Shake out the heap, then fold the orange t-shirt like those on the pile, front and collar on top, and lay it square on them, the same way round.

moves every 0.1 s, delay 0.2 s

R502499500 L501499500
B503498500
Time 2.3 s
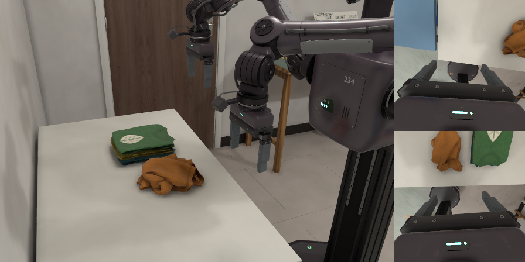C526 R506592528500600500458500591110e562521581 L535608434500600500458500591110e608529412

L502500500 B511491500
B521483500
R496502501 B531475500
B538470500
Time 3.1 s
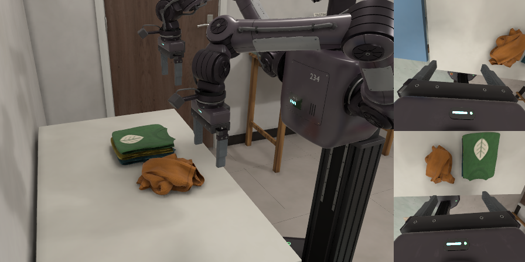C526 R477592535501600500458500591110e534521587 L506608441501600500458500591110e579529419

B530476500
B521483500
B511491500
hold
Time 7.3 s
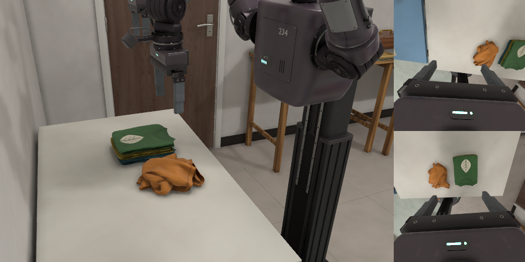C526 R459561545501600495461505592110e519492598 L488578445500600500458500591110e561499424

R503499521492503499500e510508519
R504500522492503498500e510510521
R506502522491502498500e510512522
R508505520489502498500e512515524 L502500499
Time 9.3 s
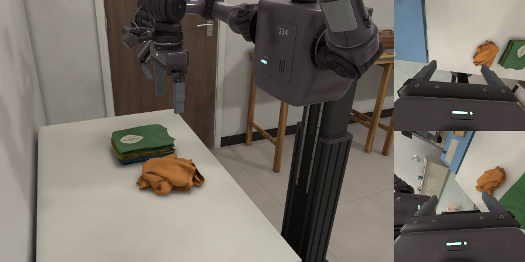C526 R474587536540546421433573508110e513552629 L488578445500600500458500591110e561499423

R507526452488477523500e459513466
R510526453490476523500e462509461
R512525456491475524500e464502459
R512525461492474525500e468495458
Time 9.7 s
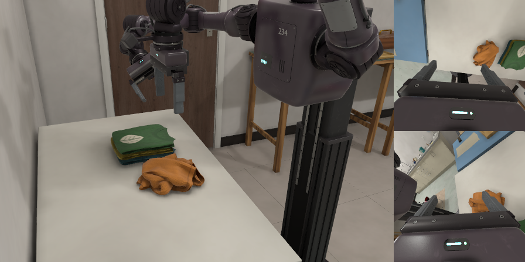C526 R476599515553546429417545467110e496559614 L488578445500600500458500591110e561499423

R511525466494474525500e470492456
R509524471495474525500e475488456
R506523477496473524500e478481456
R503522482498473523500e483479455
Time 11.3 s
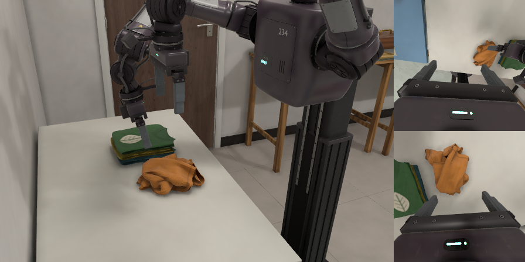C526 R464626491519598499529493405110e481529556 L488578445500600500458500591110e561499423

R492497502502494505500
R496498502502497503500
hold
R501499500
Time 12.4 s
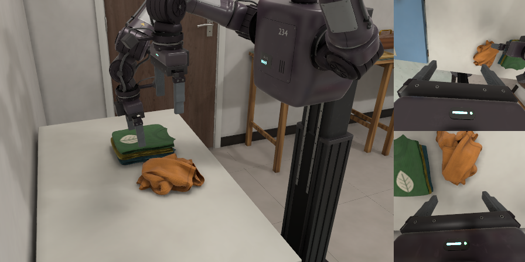C526 R459624492510599505540500409110e482526553 L488578445500600500458500591110e561499423

hold
R501501501 L505502504500504500500
R501502501500500500497 L509506508500508500495
R501503501 L512508510500510500500
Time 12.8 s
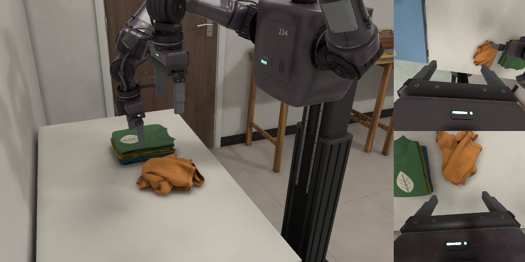C526 R460624492510599505540500409110e482526553 L489578445500600500459500591110e561499423

R502504501 L512508511500511500493
R502504501 L512509513500512500500
R501504501499500500496 L513510513500512500496
R500505500 L513511514500513500500
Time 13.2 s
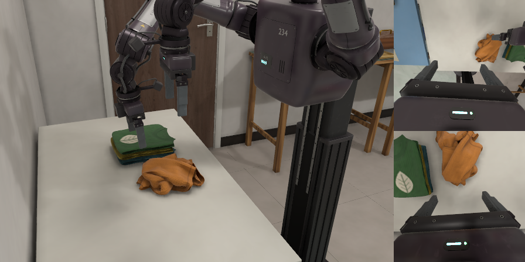C526 R460626493510599505540500409107e481527553 L493581450500600500474500597103e563500421

R501505500 L512512515501514500497e499501499
R501505500 L512513516501515500500
R502505501500500501496 L513513517500515501496
R502506501 L512514518500516501500
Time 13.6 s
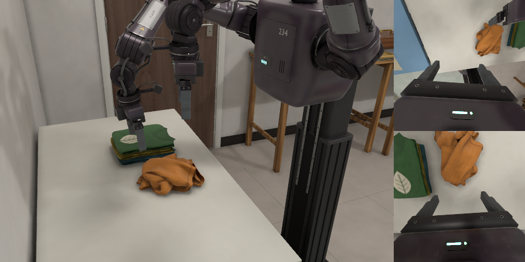C526 R460629492510599504540500409104e481529553 L498587456500600500495500600096e563500420

R501506501 L512515518500516500497
R501506501 L511516519500517500500
R501506500500500500495 L510517519500517500495
R501506500 L509517519500517500500e489502508
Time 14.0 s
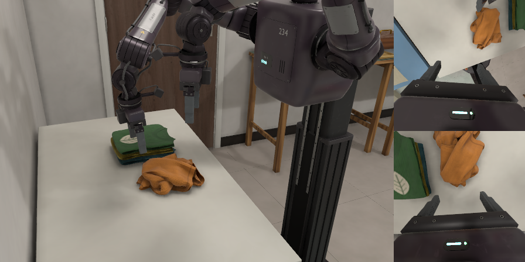C526 R460632493509599504540500409100e480530553 L503594464500600500520500598089e561501420

R501506500 L508517519500517500497e489502510
R501506501 L507518520500518500500e487504510
R501506501500500500496 L506519520500518500495e485505511
R501506501 L505519520501518500500e484505512
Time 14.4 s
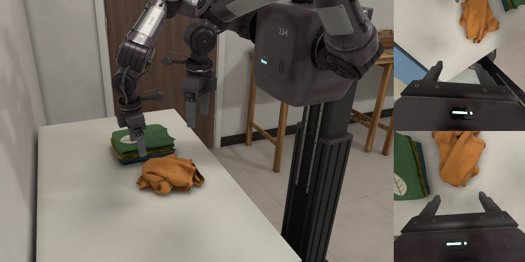C526 R460635492509599504541500409095e480532552 L506602472500600500545500589081e556502424

R501507501 L504520519501518500496
R501507500 L503520519500518500500
R501506500500500500496 L501519519500518501496
R501506500 L500520520500518501500
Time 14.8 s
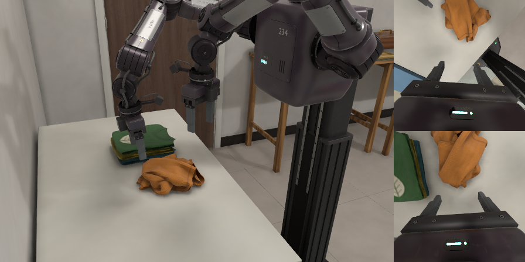C526 R460638493510599504540500409091e480534551 L508611481500600500568500573072e549505430

R501506500 L500520521500517500495
R501506500 L500521521500517500500
R501506501500500500496 L499521521500517500496e485509522
R502506500 L499521521500517501500e486510524
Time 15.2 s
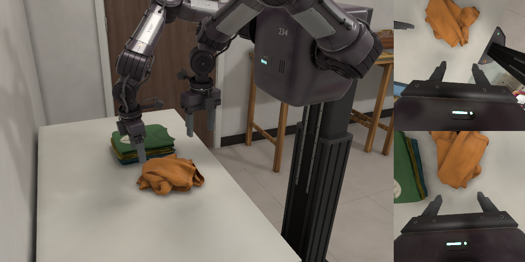C526 R460641493510599504540500409087e479536551 L507620490500600500586500552063e541509439

R502505500 L498520521501516501497e486512523
R502505500 L497520521501516500500
R501505500500500501497 L497520520500515500496
R501505500 L497520520500515500500e486521517
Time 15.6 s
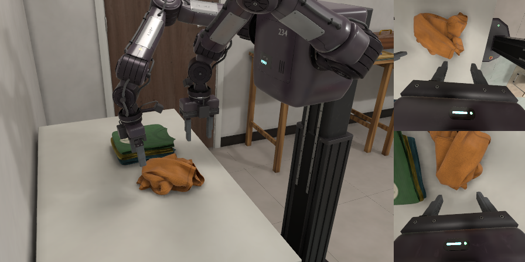C526 R460644493510599504540500409083e479538550 L506630500500600500596500528056e535514449

R502505500 L496519519500514501497e486527510
R501505499 L496519518500513501500e487529509
R501504499500500500497 L496518517500513500497e489526511
R501503500 L495516516500512500500e491524512
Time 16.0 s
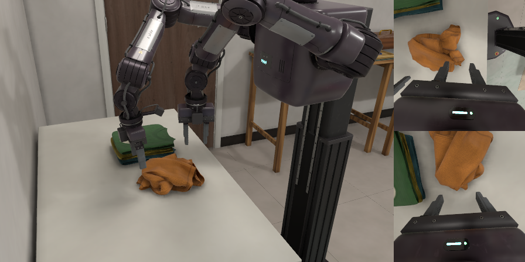C526 R460647493509599504540500409080e479539550 L504639509500600500600500505049e529524456

R502503501 L496514515500510501500e493523509
R502502500 L498508509500506501500e494525498
L500502502e495526489
Le496527485
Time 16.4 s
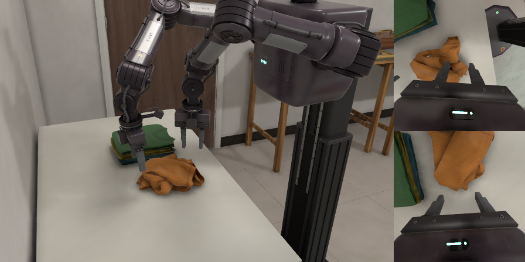C526 R460648493509599504541500409077e479540549 L501646516500600500599500488046e526535459

Le498526486
L502500499e499527489
L500503503500502500497e499524496
R501501500 L498508508500506500500e498513507
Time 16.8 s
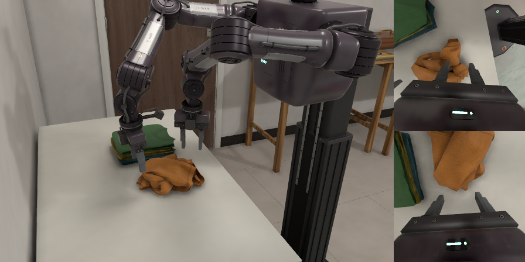C526 R460649493509599504541500409077e479540549 L501646516500600500599500488046e525546453

L498509509500506500500e498506511
L499504505500503500500e498503506
hold
hold
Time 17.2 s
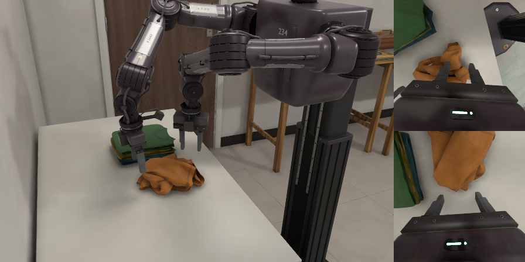C526 R460649493509599504541500409077e479541549 L500649519500600500598500481044e524550456

hold
hold
hold
hold
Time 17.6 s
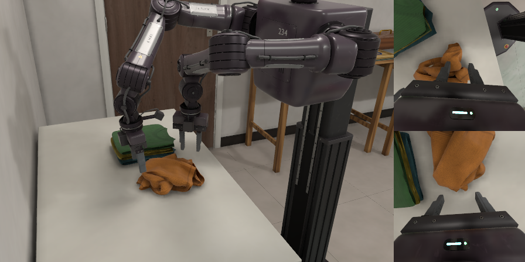C526 R460649493509599504541500409077e479540549 L500649519500600500598500481043e524550456

hold
L502499499
L503499499
hold
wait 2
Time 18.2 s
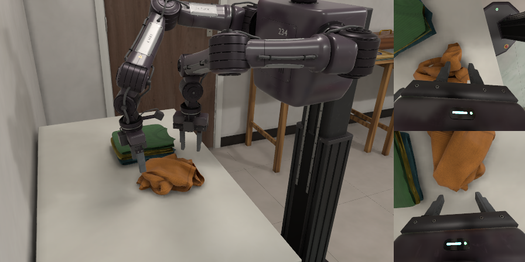C526 R460649493509599504541500409077e479540549 L500649519500600500598500481043e524550456

R502505499 L501505499
R502511500e499513497 L501511499
R502515500e498520499 L501515499
R501517501 L501517499
R502519501 L501519499
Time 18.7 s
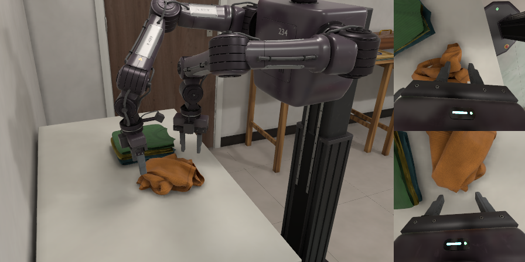C526 R460653493509599504541500409077e478545549 L500653518500600500598500481043e524552456

R503519500 L501520499
R503519500 L502519499e501517502
R502518500 L501517499e502521500
R502515501 L501515499500500501500e503520498
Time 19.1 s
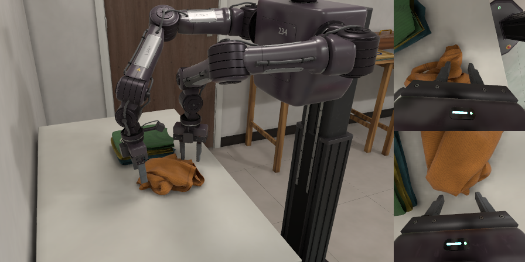C526 R460661493509599504541500409077e479551547 L500661518501600500598500481043e525558458

R501512501501499500500 L501513499e503515499
R502507500 L501507499
hold
hold
